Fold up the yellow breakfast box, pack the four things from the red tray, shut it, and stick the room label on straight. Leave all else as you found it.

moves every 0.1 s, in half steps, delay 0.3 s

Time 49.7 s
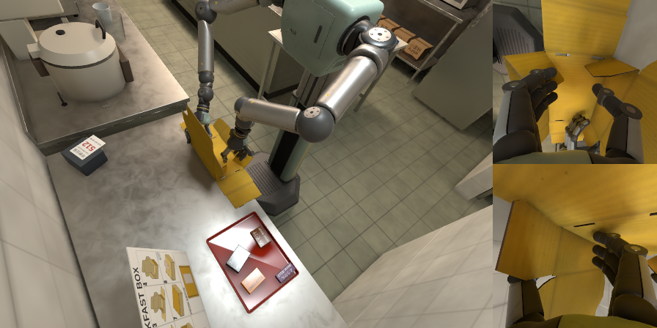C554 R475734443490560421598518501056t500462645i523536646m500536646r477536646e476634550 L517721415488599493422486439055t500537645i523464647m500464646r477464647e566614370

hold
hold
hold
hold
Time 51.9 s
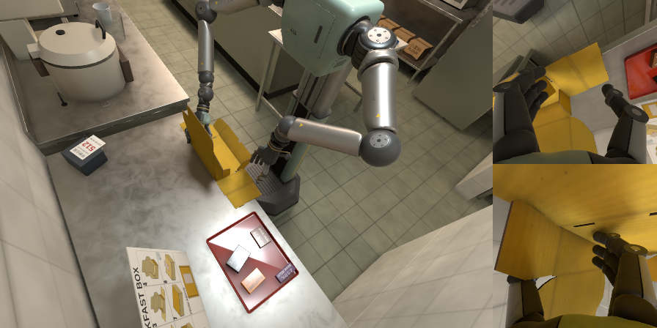C554 R475734443490561421598518501056t500462645i523536646m500536646r477536646e476634550 L548718396472595486511489401089t500554645i523448647m500447647r477447647e612615353

L532538501501476516500e554526519
L520548498498482515500e522536518
L512556498497486516500e509552522
Rt500502500 L506568498495488518500e494566529
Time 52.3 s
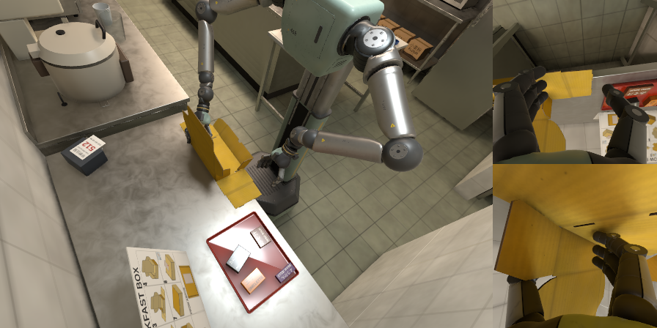C554 R475734443490560421598518501056t500462645i523536646m500536646r477536646e476634550 L559724396465591478538493408089t500554645i523447647m500447647r477447647e632621356

L500584500494492521500e473578536
L489588499493496519500
L477580495494496514500
L466556485495498510500
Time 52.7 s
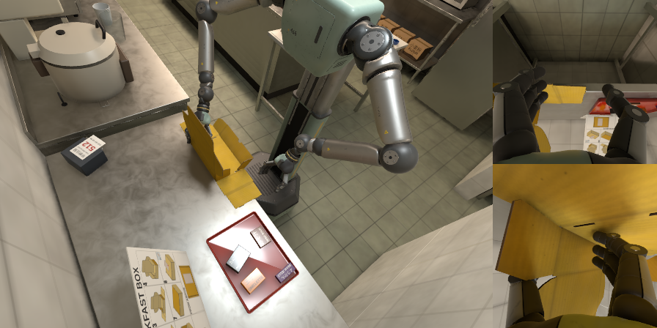C554 R475734444490560421598518501056t500462646i523536646m500536646r477536646e476634550 L564734396459587472552497415089t500554645i523447647m500447647r477447647e634631361

L457532478497500505500
Rt500502499i500521502 L463502474
L473474475501502502500
L487454477500506500500
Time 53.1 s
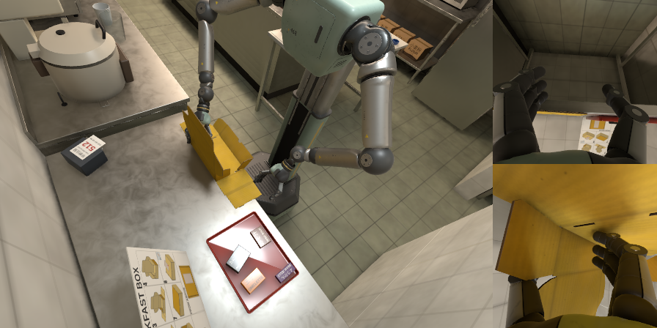C554 R475734444490560421598518501056t500462645i523536646m500536646r477536646e476634550 L561752394451580466556500417089t500554645i523447647m500447647r477447647e628645368

L490440480497514499500e518448469
L487436485495526497500r500500499e518444469
L480436490491536499500e521442473
L473440494488548495500
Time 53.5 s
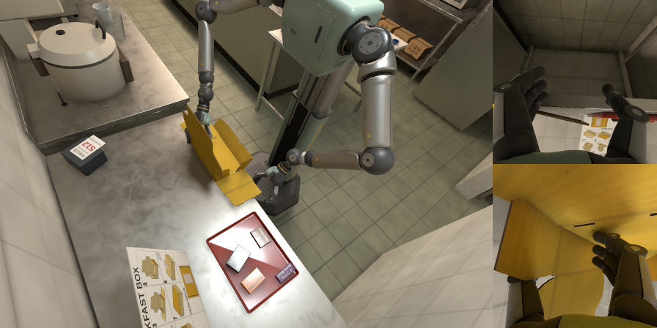C554 R475734443490560421598518501056t500462645i523536646m500536646r477536646e476634550 L555748388449579466555500416089t500554645i523447647m500447647r477447647e628641365

L463446497484558495500
L459452502480566496500
L456456507478568496500
L455460510476566497500r500498500
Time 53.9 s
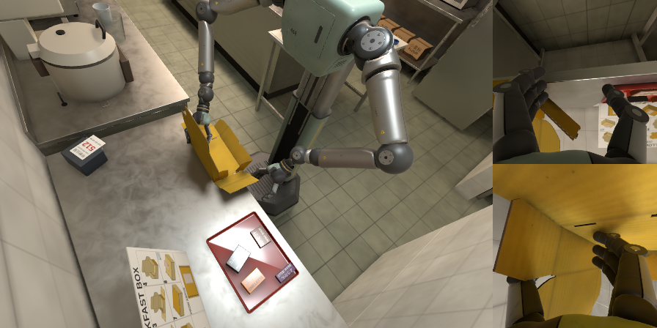C554 R474734443489560421598518500056t500462645i523536647m500536646r477536646e476634550 L551735386443578475531492405089t500554645i523447647m500447647r477448646e632628359

L456466514472564498500e481472487
L457470518468564499500e474480489
R509538508t500503500 L458472521466562500500e470484491
L462476526465558501500r500498500
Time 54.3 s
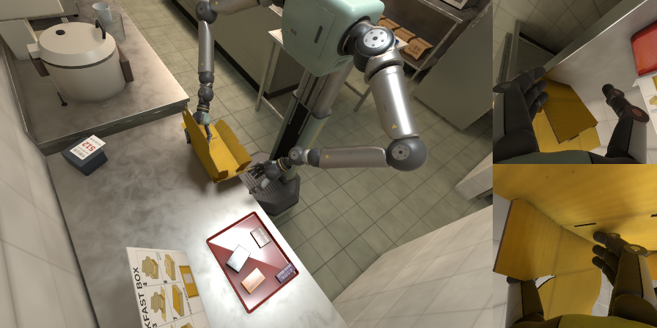C554 R474734443489560421598518500056t500462645i523536647m500536646r477536646e476634550 L541726387437577491482475405089t500554645i523447647m500447647r477448646e632619356

L467480529462554499500
Rt500503501 L482488531466546500500r500497500
L498494534475534506500
L520504536486518509500
